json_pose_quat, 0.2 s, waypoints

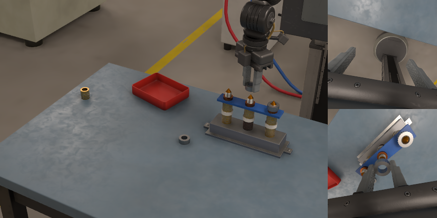R 547 -130 1044, 0 0 -100, 52 85 0, 32. L 346 215 1117, 0 0 -100, 0 -100 0, 110. Base. Camera 1846 272 1851, -74 -39 -55, -46 89 -1
{"right": {"position": [0.547, -0.130, 1.044], "rotation": [0.001, 0.271, 0.963, 0.001], "gripper": 0.032}, "left": {"position": [0.346, 0.215, 1.117], "rotation": [0.000, -1.000, -0.001, 0.000], "gripper": 0.110}, "base": [0.000, 0.000, 0.000]}

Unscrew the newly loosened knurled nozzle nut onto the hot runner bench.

{"right": {"position": [0.564, -0.141, 1.046], "rotation": [0.001, 0.381, 0.925, 0.000], "gripper": 0.027}}
